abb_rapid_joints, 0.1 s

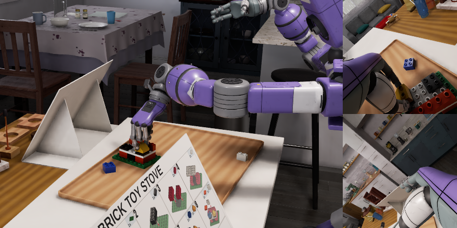R joints 77 72 3 116 -83 62 -91, 496 -248 417, 28 94 -21, 94 -31 -12, 96, tips 15 -12 123, 21 106 124, 4 106 125, -13 107 122. L joints 121 22 -91 67 54 -102 112, 660 197 68, 1 1 -100, -35 -94 -1, 14, tips 15 -27 124, 15 -68 125, 6 -45 63, -10 -43 56. Torso joints 323. Base. Camera 190 1570 680, 25 -91 -33, -96 -28 3
T_ROB_R: MoveAbsJ [76.6,71.6,2.7,115.6,-82.5,62.0,-90.7], vmax, fine, tool0;
T_ROB_R: g_MoveTo 96.0;
T_ROB_R: Set_thumb [14.9,-12.0,123.1];
T_ROB_R: Set_index [21.1,105.6,124.2];
T_ROB_R: Set_middle [3.9,106.3,125.3];
T_ROB_R: Set_ring [-12.5,106.7,121.6];
T_ROB_L: MoveAbsJ [121.0,22.3,-91.2,67.0,53.7,-102.1,111.6], vmax, fine, tool0;
T_ROB_L: g_MoveTo 14.3;
T_ROB_L: Set_thumb [14.8,-27.1,124.4];
T_ROB_L: Set_index [14.8,-68.1,124.8];
T_ROB_L: Set_middle [6.1,-44.9,62.8];
T_ROB_L: Set_ring [-10.3,-43.0,55.6];
Set_torso [323.4];
Set_base [0.0,0.0,0.0];

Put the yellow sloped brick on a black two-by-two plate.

T_ROB_R: MoveAbsJ [76.9,71.6,2.4,115.5,-82.6,62.0,-90.7], vmax, fine, tool0;
T_ROB_L: MoveAbsJ [120.4,22.2,-91.4,67.0,53.6,-101.8,111.9], vmax, fine, tool0;
T_ROB_L: g_MoveTo 0.2;
T_ROB_L: Set_thumb [16.3,-50.1,116.4];
T_ROB_L: Set_index [18.3,-45.0,117.8];
T_ROB_L: Set_middle [6.1,-45.0,62.7];
T_ROB_L: Set_ring [-10.3,-42.1,56.3];
Set_base [0.0,0.1,0.0];
